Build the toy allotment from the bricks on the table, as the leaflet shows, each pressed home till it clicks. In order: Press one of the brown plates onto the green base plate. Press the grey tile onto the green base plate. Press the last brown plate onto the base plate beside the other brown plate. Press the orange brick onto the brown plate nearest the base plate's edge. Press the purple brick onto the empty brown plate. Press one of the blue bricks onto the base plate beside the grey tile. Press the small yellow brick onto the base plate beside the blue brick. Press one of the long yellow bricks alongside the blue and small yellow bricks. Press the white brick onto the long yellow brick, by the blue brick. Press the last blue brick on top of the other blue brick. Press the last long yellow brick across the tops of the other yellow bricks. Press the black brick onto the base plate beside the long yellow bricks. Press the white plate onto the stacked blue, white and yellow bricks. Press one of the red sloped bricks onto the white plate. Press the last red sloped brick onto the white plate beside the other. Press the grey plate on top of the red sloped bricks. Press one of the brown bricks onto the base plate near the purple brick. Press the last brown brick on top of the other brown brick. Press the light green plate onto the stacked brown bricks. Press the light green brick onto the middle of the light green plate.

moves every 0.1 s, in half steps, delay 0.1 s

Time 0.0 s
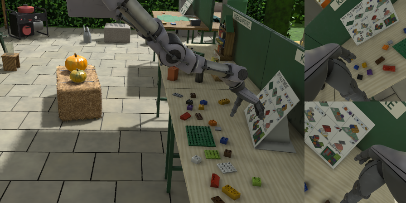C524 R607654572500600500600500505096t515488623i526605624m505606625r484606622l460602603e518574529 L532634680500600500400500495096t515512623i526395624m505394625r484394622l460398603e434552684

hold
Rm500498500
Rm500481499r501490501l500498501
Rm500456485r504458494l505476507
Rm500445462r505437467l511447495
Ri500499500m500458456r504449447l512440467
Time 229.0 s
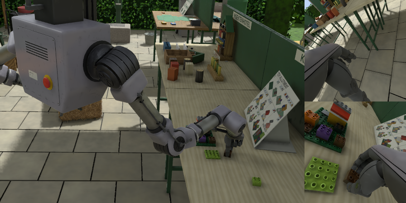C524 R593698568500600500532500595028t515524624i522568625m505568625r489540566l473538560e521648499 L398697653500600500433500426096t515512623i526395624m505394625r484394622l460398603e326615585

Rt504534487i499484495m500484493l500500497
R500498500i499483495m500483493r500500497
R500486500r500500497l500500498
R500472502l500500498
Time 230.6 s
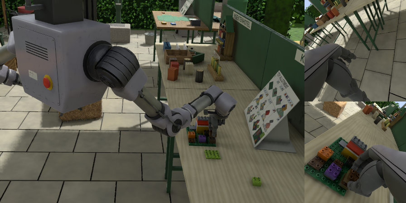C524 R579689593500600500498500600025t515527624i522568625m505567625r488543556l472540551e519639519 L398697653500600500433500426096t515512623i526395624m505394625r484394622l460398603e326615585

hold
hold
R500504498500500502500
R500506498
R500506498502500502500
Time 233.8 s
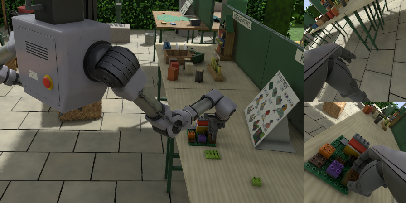C524 R579692592499600501498499600025t515527624i522568625m505567625r488543556l472540551e520640518 L398697653500600500433500426096t515512623i526395624m505394625r484394622l460398603e326615585

hold
R495520493
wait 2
R497512495t502517495i499492498m500491497
R500504498t501500500i500499500m500499500
R500502498t500499500i500501500m500501500
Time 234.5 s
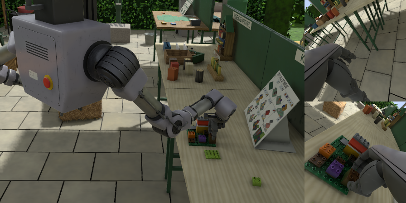C524 R579692593499600501498499600026t515526624i522568625m505567625r488543556l472540551e519640518 L398697653500600500433500426096t515512623i526395624m505394625r484394622l460398603e326615585

R500500498
Rt499500500i500501500m500501500
Ri500501500
Rt500497500i500503500m500503500
R500498500i500503500m500503500
R500486500i500502500
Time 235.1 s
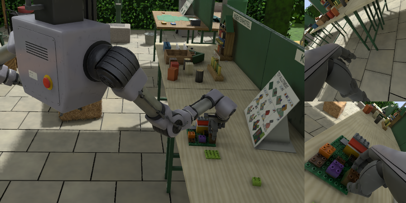C524 R579692592499600501498499600031t515524624i523571625m505570625r488543556l472540551e520640518 L398697653500600500433500426096t515512623i526395624m505394625r484394622l460398603e326615585

R500472500t500498500r500498504l500499503
R500464500t500499500i500499500r500499505l501498505
R500468500r500500506l501498506
R500480500r500499506l500499505
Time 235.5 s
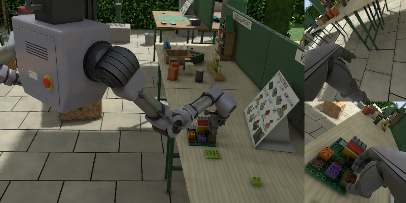C524 R579687592499600501498499600036t515521624i523573625m505572625r488541559l473539553e520640518 L398697653500600500433500426096t515512623i526395624m505394625r484394622l460398603e326615585

Rr500499505l500500504
hold
R500500500l500500501
Ri500501500
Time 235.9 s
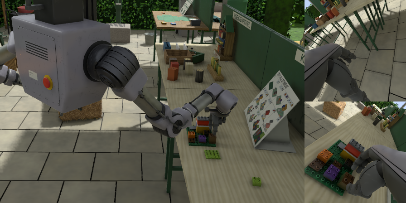C524 R579685592499600501498499600036t515521624i523572625m505572625r489541565l473538559e520640518 L398697653500600500433500426096t515512623i526395624m505394625r484394622l460398603e326615585

Rt500497501i500505501m500496498
Rt500487502i501516502m500483487
Rt500476501i502524501m500472467
Rt500474499i502523499m500477459
Rt501479497i502517497m500489465
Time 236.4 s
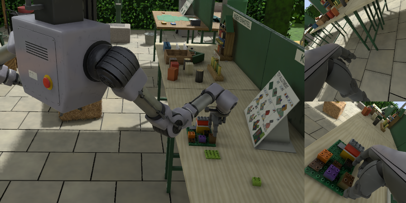C524 R579685592499600501498499600051t515504626i525592627m505548602r489541565l473538559e520640518 L398697653500600500433500426096t515512623i526395624m505394625r484394622l460398603e326615585

Ri501509498m500498485
Rm500499494
Rm500500497
Rt500504501i500496501
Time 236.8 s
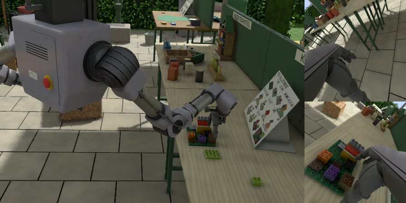C524 R579685592499600501498499600070t516488623i526605625m505543577r489541565l473538559e520640518 L398697653500600500433500426096t515512623i526395624m505394625r484394622l460398603e326615585

R500494500t499508501i499492501m500501498
R501488496t499511501i499490501
R499486480500504500500t500511500i499490500
R496488457500508500500t500511496i499490496
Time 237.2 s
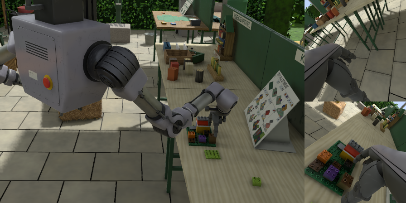C524 R579683592499600501498499600056t515498624i525595626m505544574r489541565l473538559e520640518 L398697653500600500433500426096t515512623i526395624m505394625r484394622l460398603e326615585

R492494428500512500500t500511490i499489491
R490502408500516500500t500507492i500494493
R490520408500516500500t500504493i500496493
R492540422498512500500t500503497i500498498
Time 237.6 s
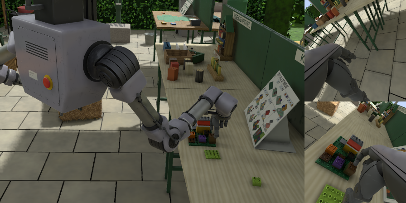C524 R578682579499600501506499600038t515510617i524583618m505544574r489541565l473538559e517648506 L398697653500600500433500426096t515512623i526395624m505394625r484394622l460398603e326615585

R495550447498508500500t500507500i499492499m500500499r500500499l500500499
R498552471500506500500t500501497i500499497m500500501r500500501l500500501
R500540488t500503500i500497499m500500499r500499500l500499500
R499528496t501507499i500493498m500500497r500500498l500500498
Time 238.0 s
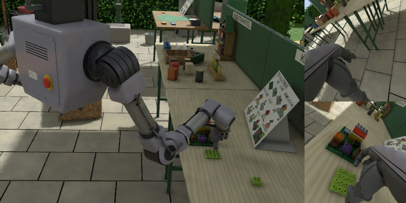C524 R577692567500600501514499599031t515515613i524578615m505544574r489540565l473538559e513653494 L398697653500600500433500426096t515512623i526395624m505394625r484394622l460398603e326615585

R500512500t500498499i500502500m500499500r500500501l500499500
Rt500501499i500499499m500499500r500501500l500501500
Rt500504498i500497498m500500498r500500498l500501498
Rt500497499i500503499m500501501r500500501l500500501
